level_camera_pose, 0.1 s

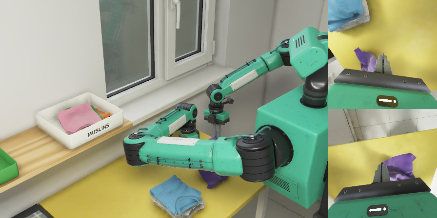R 248 1038 1595, 9 99 -10, 73 -13 -67, 2. L 111 1038 1427, 10 99 -12, -35 15 93, 2. Base. Camera 1907, 0 49 87, 100 0 0
R562759649509599490573487433002 L528759607510599488465515593002 B500500500

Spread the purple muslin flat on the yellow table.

R559763652510599489573486433000 L525763609510599486461517590004
